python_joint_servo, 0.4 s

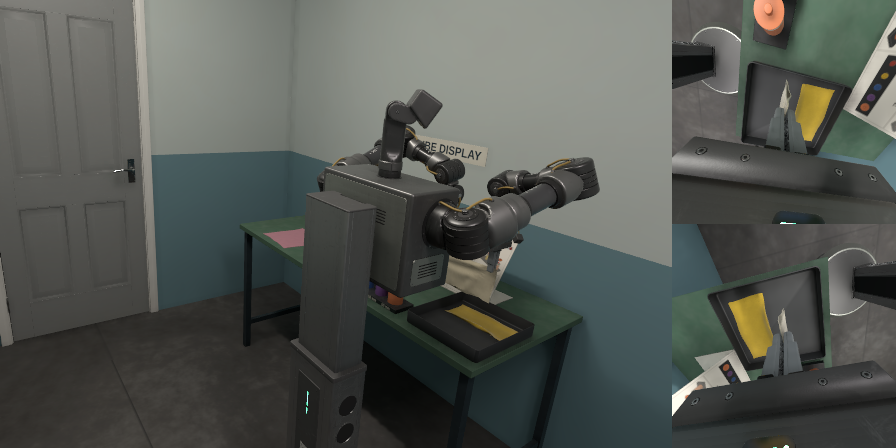R joints 110 13 -108 109 -71 14 95, 472 -94 1082, 0 0 -100, -100 0 0, 3. L joints 112 16 -111 112 -69 14 95, 469 116 1082, 0 0 -100, 100 1 0, 3. Torso joints 827. Base. Camera -825 -887 1636, 59 75 -30, 80 -60 7
right.servo_j([1.922, 0.234, -1.891, 1.909, -1.236, 0.249, 1.662])
right.gripper.move(0.003)
left.servo_j([1.952, 0.280, -1.937, 1.962, -1.196, 0.241, 1.666])
left.gripper.move(0.003)
torso.move(0.827)
base.move(0.000, 0.000, 0.000)

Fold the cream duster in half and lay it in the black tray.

right.servo_j([1.897, 0.236, -1.911, 1.873, -1.229, 0.230, 1.622])
right.gripper.move(0.004)
left.servo_j([1.924, 0.262, -1.953, 1.912, -1.190, 0.227, 1.634])
left.gripper.move(0.005)
